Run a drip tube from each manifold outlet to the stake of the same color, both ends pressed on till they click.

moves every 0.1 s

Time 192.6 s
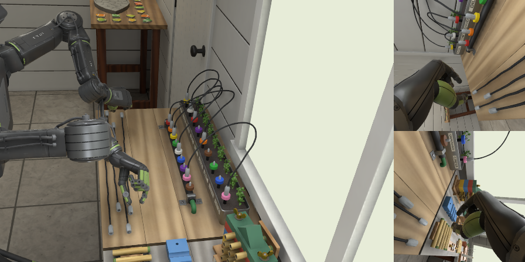C532 R473709487516567428598495518010t515529624i515564626m506544574r490540566l478539560e451638450 L443708610482571567406506468015t515474624i515432626m506456574r490459566l479461560e397639629

R489508503490493504500 L477512523513510512500
R492505502493495502500 L485508515508507508500
R496502500 L492503507504503504500
hold
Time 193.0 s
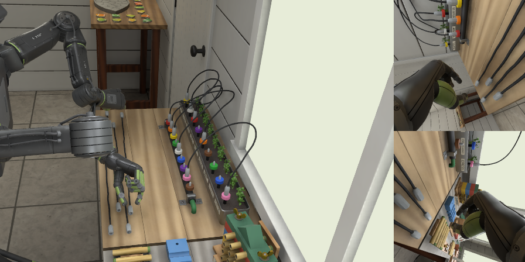C532 R470711488519561423597500524010t515529624i515564626m506544574r490540566l478539560e452639455 L438711617481562576403500476015t515474624i515432626m506456574r490459566l479461560e393641632

hold
hold
R499499499 L500499499
hold
R499499498 L500499499
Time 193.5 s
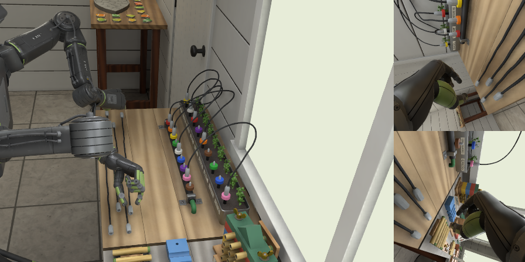C532 R470711488519561423597500524010t515529624i515564626m506544574r490540566l478539560e452639455 L438711617481562576403500476015t515474624i515432626m506456574r490459566l479461560e393641632

R499500498 L501500498
hold
hold
R499499499
hold
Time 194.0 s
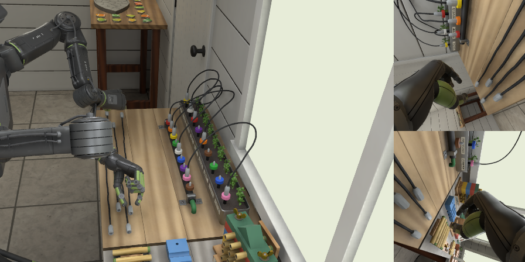C532 R470712488519561423597500524010t515529624i515564626m506544574r490540566l478539560e452639455 L438711616481562576403500476015t515474624i515432626m506456574r490459566l479461560e394641632

R499504498 L499504500t500496500i500505500
R498513497500499500500 L499513500
R497523497 L500522501t500496500
R497529496 L500528501t500496499i500505499e510516496
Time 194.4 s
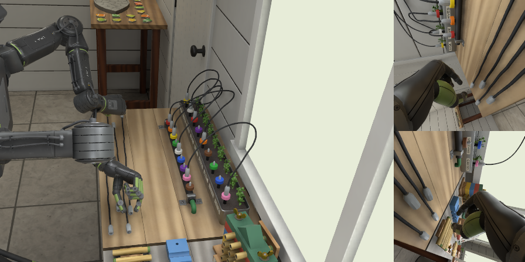C532 R469719487519561424597500524010t515529624i515564626m506544574r490540566l478539560e453643456 L438718617481562576403500476009t515470624i515437626m506456574r490459566l479461560e395644632

R498529496 L500529501t501489497i502512496m500500498r500500498l500500498e511515495
R498526498500499500500 L499526500t500498499i500503499m500501500r500501500l500501500e507518498
R499520499 L500520500t501494498i501506498m500500498r500500499l500500498e503519500
R499513499 L501513501t499506502i498493502m500500501r500500501l500500501e500516501
